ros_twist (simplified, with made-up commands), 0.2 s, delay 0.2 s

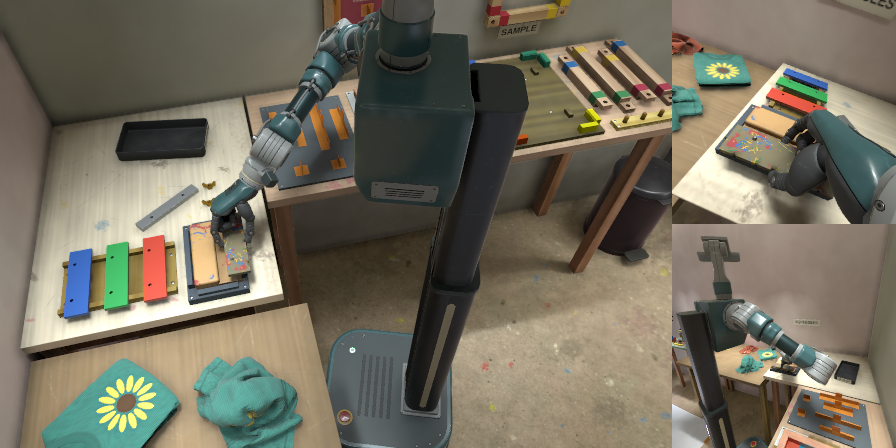R 390 -17 59, -7 38 -92, 93 36 7, 27, tips 15 17 124, 15 75 125, 7 43 63, -10 41 57, -21 41 52. Base. Camera 60 687 1005, 9 -63 -77, -99 -12 -1

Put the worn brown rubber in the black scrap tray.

twist: {linear: {x: -0.001, y: 0.000, z: 0.016}, angular: {x: 0.00, y: 0.00, z: 0.00}}
gripper: {position: 0.013}
thumb: {thumb_x: 0.000, thumb_y: 0.000, thumb_z: 0.000}
index: {index_x: 0.000, index_y: 0.000, index_z: 0.000}
middle: {middle_x: 0.000, middle_y: 0.000, middle_z: 0.000}
ring: {ring_x: 0.000, ring_y: 0.000, ring_z: 0.000}
little: {little_x: 0.000, little_y: 0.000, little_z: 0.000}
cmd_vel: {linear: {x: 0.000, y: 0.000}, angular: {z: 0.00}}
